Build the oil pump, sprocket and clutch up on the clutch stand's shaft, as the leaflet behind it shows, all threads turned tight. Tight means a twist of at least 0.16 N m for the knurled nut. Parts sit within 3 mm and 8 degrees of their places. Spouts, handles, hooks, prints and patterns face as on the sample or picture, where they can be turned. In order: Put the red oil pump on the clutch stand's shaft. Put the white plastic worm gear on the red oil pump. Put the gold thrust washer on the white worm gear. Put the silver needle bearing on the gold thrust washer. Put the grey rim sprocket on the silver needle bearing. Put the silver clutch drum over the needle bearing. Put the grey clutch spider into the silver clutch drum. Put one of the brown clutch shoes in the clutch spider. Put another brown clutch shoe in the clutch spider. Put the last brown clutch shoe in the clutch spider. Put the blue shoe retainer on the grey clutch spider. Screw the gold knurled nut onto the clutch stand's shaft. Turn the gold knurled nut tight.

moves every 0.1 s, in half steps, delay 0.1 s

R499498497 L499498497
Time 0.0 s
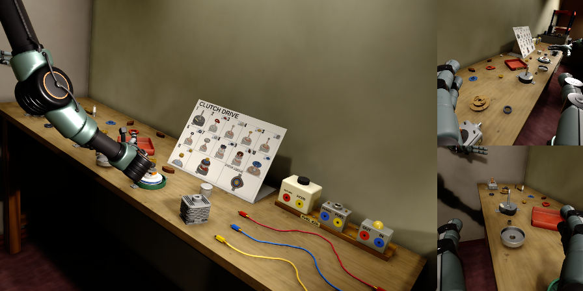C520 R431619544450507586585486551126t500425646i512574647m488574647e408563463 L300589654599507487487497401126t500575645i512426647m488426647e238555587

B503499496
B509497486
B519494471
B529491457
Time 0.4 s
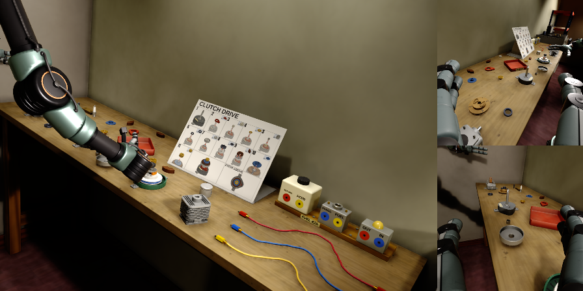C520 R434618541453507588587485547126t500425646i512574647m488574647e410563461 L307588656598507483483497401126t500575645i512426647m488426647e245555593

B537487445
B542485437
B546483430
B550482424
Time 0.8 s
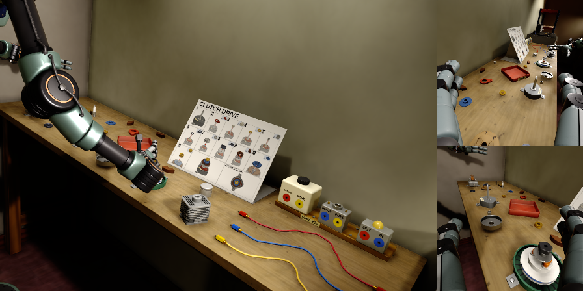C520 R456619530470507595594486531126t500425646i512574647m488574647e416563455 L352589666594507466466497406126t500575645i512426647m488426647e278555614

B549482424
B546483428
B544484432
B539486440
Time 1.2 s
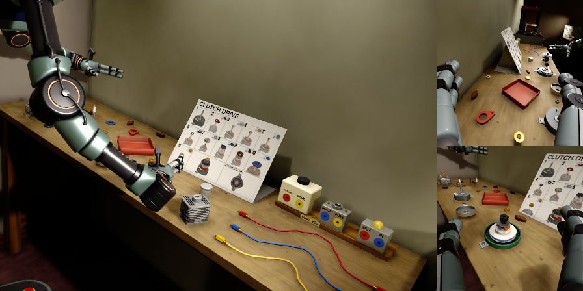C520 R477619511491507599598486510126t500425646i512574647m488574647e421563446 L404589666584507446446497416126t500575645i512426647m488426647e320555632

B531489452
B523492465
B514495477
hold
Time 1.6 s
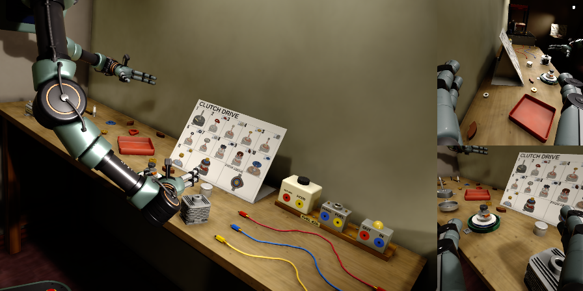C520 R486619499502507600599486499126t500425646i512574647m488574647e423563441 L432589661577507437437497422126t500575645i512426647m488426647e344555637

hold
hold
hold
hold
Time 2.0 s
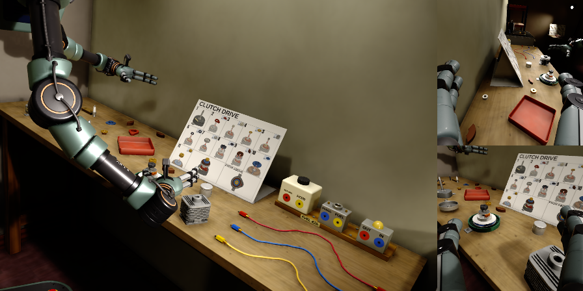C520 R484619498502507600599485499126t500425646i512574647m488574647e423563441 L430588661578507437437497422126t500575645i512426647m488426647e344555636

hold
R503500499
hold
hold
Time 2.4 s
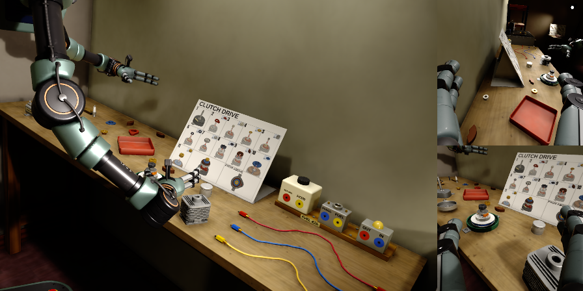C520 R486619499502507600599486499126t500425646i512574647m488574647e424563441 L432589661577507437437497422126t500575645i512426647m488426647e344555637

hold
L496504501515500505500t500498500i500502500m500502500
L497512501530502510500t500490500i500510500m500510500
L497516503536504512500t500488500i500512500m500512500
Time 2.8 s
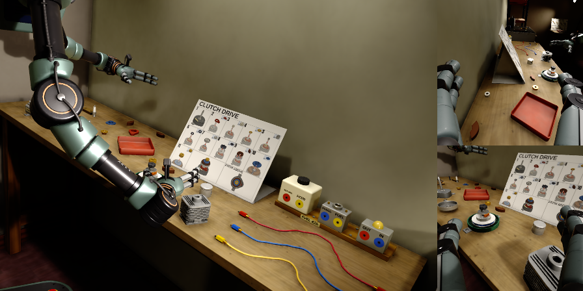C520 R485619499502507600599486499126t500425646i512574647m488574647e424563441 L431590661577517438437503423125t500572646i512430647m488430647e341554637

L494520504536504512500t500489500i500511500m500511500
L492526506536506512500t500492500i500511500m500511500
L492530506536508512500t500494500i500511500m500511500
L491534507535508514500t500495500i500511500m500511500
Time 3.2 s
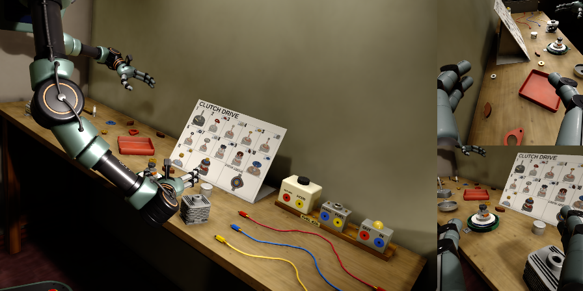C520 R485619499502507600599486499126t500425646i512574647m488574647e424563441 L430596663572539442433517428097t500559646i512444647m488444647e338553638

L491538507535508514500t500494500i500511500m500511500
L493540508535510514500t500493500i500511500m500511500
L494540506535512516500t500492500i500511500m500511500
L494538506533512516500t500492500i500510500m500510500
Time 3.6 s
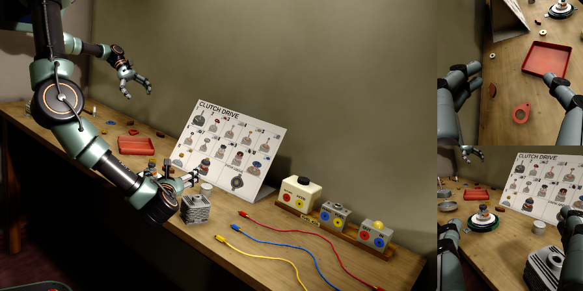C520 R485619499502507600599486499126t500425646i512574647m488574647e424563441 L428606665562560450425526438077t500551646i512457647m488457647e339554637

L492540506533512516500t500491500i500505500m500505500
L492540506533512516500t500491500i500504500m500504500
L494540506532514517500t500491500
L494542506532516517500t500499499i500505499m500505499
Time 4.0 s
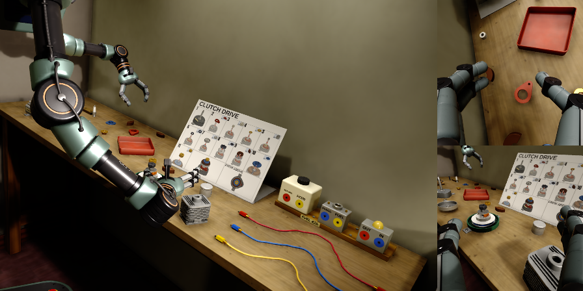C520 R485619499502507600599486499126t500425646i512574647m488574647e424563441 L427615667550577461417529453061t500541646i512463647m488463647e341556635

L494542506530516519500t500489498i500512498m500512498
L494542504530516519500t500496499i500503499m500503499
L494540504530518519500t500498500i500497500m500497500
L495542502527518520500i500494501m500494501
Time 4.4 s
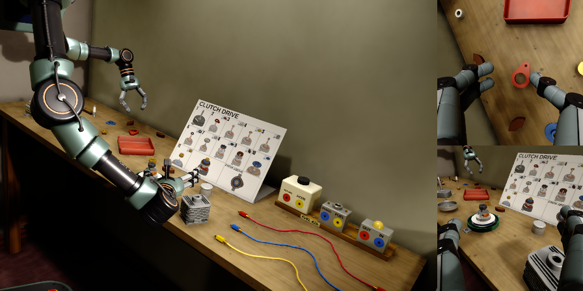C520 R486619499502507600599486499126t500425646i512574647m488574647e424563441 L425625668534590474408526470049t500535645i512469646m488469646e347559631

L497542503526518522500
L497542501526518522500
L497540501526518522500
L498540499526520524500
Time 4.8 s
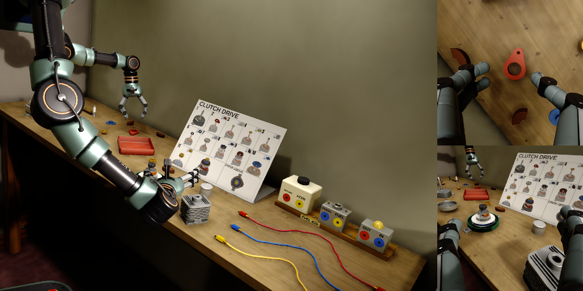C520 R486619499502507600599486499126t500425646i512574647m488574647e424563441 L425634669517598488402515487054t500537645i512465647m488465647e355562626

L498538499524518523500
L500538500517514519500
L498536499511510512500
L498522499
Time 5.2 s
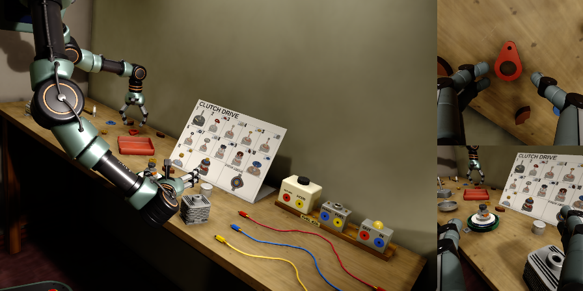C520 R486619499502507600599486499126t500425646i512574647m488574647e423563441 L425643669502600499400502499054t500537645i512465647m488465647e364563621

hold
hold
hold
hold
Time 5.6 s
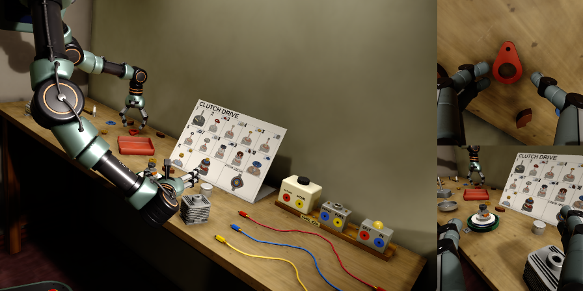C520 R485619499502507600599486499126t500425646i512574647m488574647e423563441 L424644670502600500400502499054t500537645i512465647m488465647e364563621

hold
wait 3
L499504502
L501510504
L502518505500498500500
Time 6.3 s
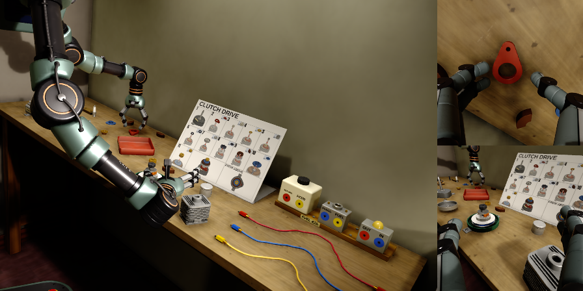C520 R485619499502507600599486499126t500425646i512574647m488574647e423563441 L424645670502600500400502499054t500537645i512465647m488465647e365563621

L501524503
L500524500
L497518501
L497510501
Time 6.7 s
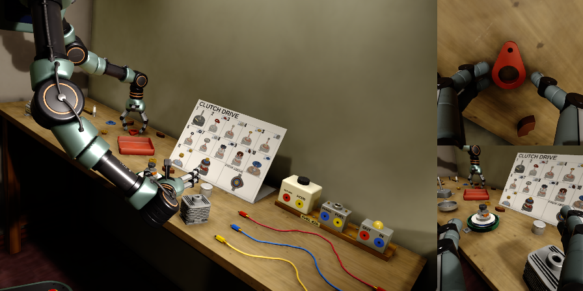C520 R486619499502507600599486499126t500425646i512574647m488574647e423563441 L425649670502600500400502498054t500537645i512465647m488465647e369561622

hold
hold
Lt500500501i500499500m500499500
Lt500496501i500504500m500504500
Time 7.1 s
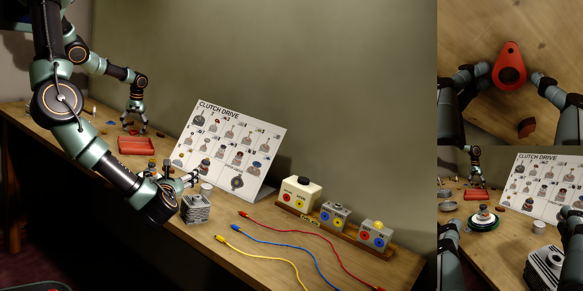C520 R485619498502507600599486499126t500425646i512574647m488574647e424563442 L425650670501600500400501498054t500537645i512465646m488465646e369561622

Lt500488500i500512500m500512500
Lt500488500
Lt500488500i500512500m500512500
Lt500498500i500501500m500500499
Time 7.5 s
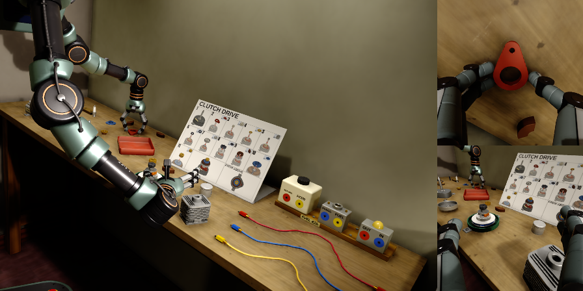C520 R485619498502507600599486499126t500425646i512574647m488574647e424563442 L425649671501600500400501498042t500533646i512473647m488473647e369561622

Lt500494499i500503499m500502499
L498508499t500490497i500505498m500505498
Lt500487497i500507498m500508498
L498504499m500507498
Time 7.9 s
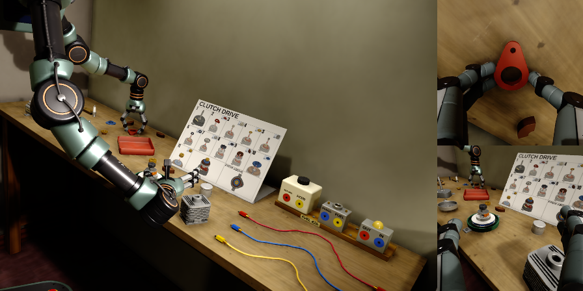C520 R486619498502507600599486499126t500425646i512574647m488574647e424563442 L425649671501600500400501498041t500532645i512474647m488474646e370561622

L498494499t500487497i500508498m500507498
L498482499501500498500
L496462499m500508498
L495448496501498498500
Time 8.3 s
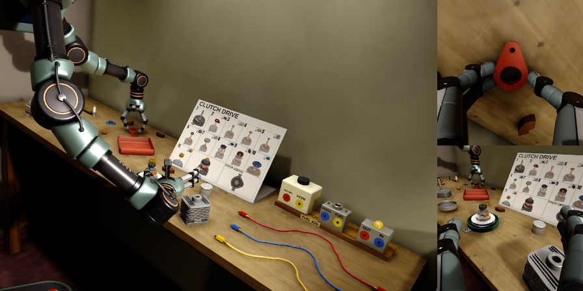C520 R486619499502507600599486499126t500425646i512574647m488574647e423563441 L425646671501600500400501498040t500531645i512473647m488474646e366563621

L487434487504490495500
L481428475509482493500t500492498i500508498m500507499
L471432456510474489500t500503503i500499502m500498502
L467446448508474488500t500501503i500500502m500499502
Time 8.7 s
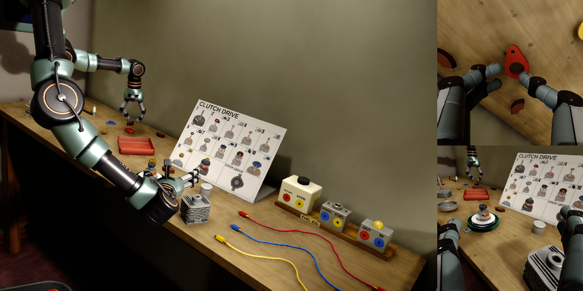C520 R486619499502507600599486499126t500425646i512574647m488574647e423563441 L422632666506600506401507487021t500520643i512482645m488482645e352567618

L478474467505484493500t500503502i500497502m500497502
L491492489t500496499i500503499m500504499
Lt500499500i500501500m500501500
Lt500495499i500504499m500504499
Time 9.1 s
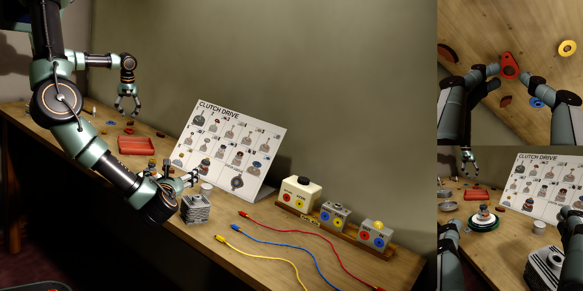C520 R485619498502507600599486499126t500425646i512574647m488574647e424563442 L419629661509599509403511480022t500520645i512481646m488482646e346568615

L498500512497496501500t500498500i500501500m500501500
L497504533494488504500t500506500i500494500m500493500
L499522546492482506500t500515501i500485501m500485501
L500552544489480507500t500517501i500483501m500483501
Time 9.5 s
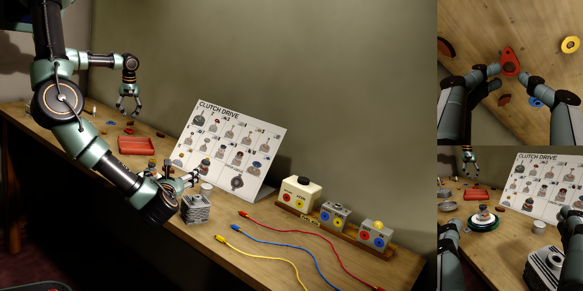C520 R485619498502507600599486499126t500425646i512574647m488574647e424563441 L419631667506600506404507472031t500525645i512477646m488477646e350566619

L500566532491482507500
L500564517494486504500
L499544504497492501500
L496518499
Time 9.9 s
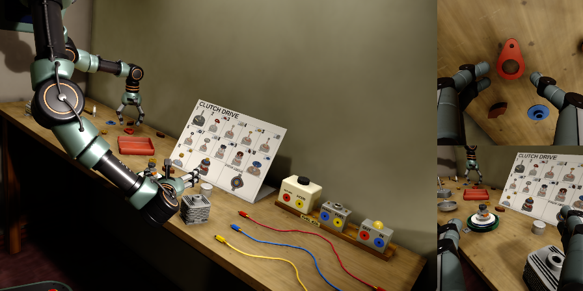C520 R486619499502507600599486499126t500425646i512574647m488574647e423563441 L420644672502600501407502462054t500536646i512465647m488465647e360564622

hold
hold
hold
L498506499
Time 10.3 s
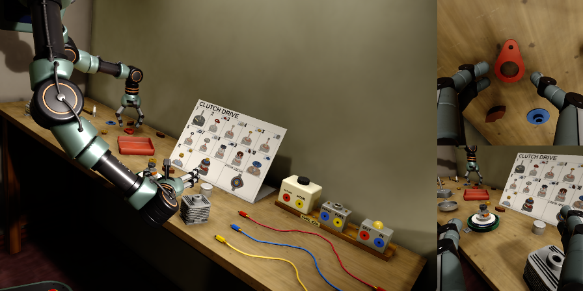C520 R485619498502507600599486499126t500425646i512574647m488574647e423563441 L419644671502600501407502462054t500536646i512465647m488465647e360564622

L498512499
L496520499500502500500
L496522499
L498520499
